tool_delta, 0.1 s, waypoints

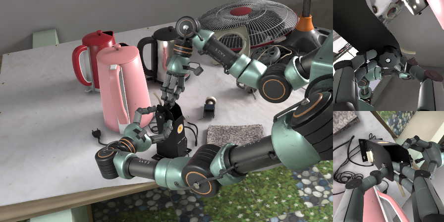R -57 798 1159, -30 87 -38, -47 -49 -74, 1, tips 0 -9 142, 12 10 145, -12 9 144. L -95 817 1100, 58 0 82, -61 -66 43, 46, tips 0 32 145, 12 -31 147, -12 -31 147. Camera 1004, -5 58 81, 100 9 0

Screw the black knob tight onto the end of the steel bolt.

R500500501498500500499t500508497i500480488m500480488 L501499500501501448499t500501500i500500500m500500500
